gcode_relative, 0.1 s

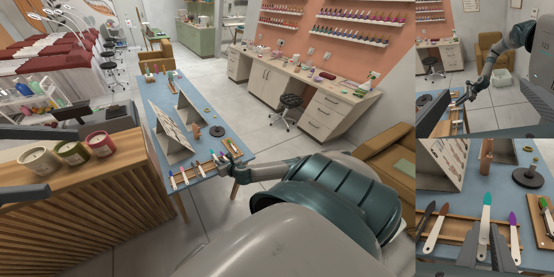R 464 -393 80, 76 -16 -63, -21 -98 0, 18. L 399 77 576, -31 -89 -35, -95 29 10, 128. Base. Camera 118 -49 780, 55 -42 -72, -60 -80 0

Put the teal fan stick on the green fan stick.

T1 G91 G1 X2.7 Y-23.1 Z-0.2 A0.0 B0.0 C0.0 S12.3
